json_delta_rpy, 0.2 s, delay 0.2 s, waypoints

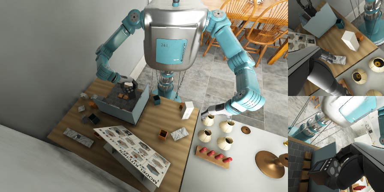R 418 -234 242, 20 17 -96, -62 79 1, 43, tips 15 15 124, 24 73 125, 6 73 125. L 564 269 273, 6 34 -94, 16 92 35, 96, tips 15 12 123, 21 -106 124, 4 -106 125. Base. Camera 901 -23 917, -55 -14 -82, -16 99 -6

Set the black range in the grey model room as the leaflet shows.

{"right": {"position": {"x": 6.6, "y": 21.4, "z": -100.0}, "rotation": {"roll": -0.3, "pitch": -0.4, "yaw": 29.3}, "grip": 0.29, "thumb": {"thumb_x": 1.7, "thumb_y": 19.7, "thumb_z": -3.8}, "index": {"index_x": -0.9, "index_y": -9.3, "index_z": -1.8}, "middle": {"middle_x": -0.3, "middle_y": -10.2, "middle_z": -2.9}}, "left": {"position": {"x": -0.1, "y": -0.3, "z": -0.3}, "rotation": {"roll": -0.1, "pitch": 0.0, "yaw": -0.9}}, "base": {"forward": 0.2, "left": 0.0, "turn_left": 0.0}}
